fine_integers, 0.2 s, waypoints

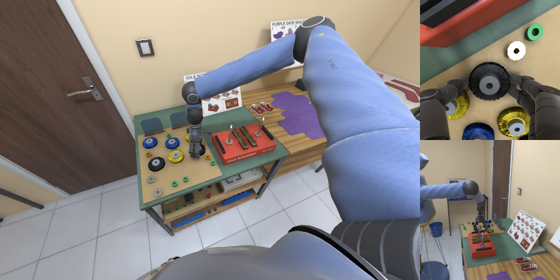R 683 -62 792, 0 1 -100, -92 39 0, 84, tips 0 -56 176, 15 50 178, -15 50 178. Head -12 47. Camera 135 -21 1453, 66 -14 -73, -21 -98 0
68285,-6213,79244,-17375,26103,49,8360,0,-5635,17635,1517,4954,17757,-1517,4997,17779,-2088,8188

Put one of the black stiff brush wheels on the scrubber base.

68287,-6212,79254,-17368,26114,48,6616,0,-3935,17535,1517,3845,17716,-1517,3785,17680,-2093,8188
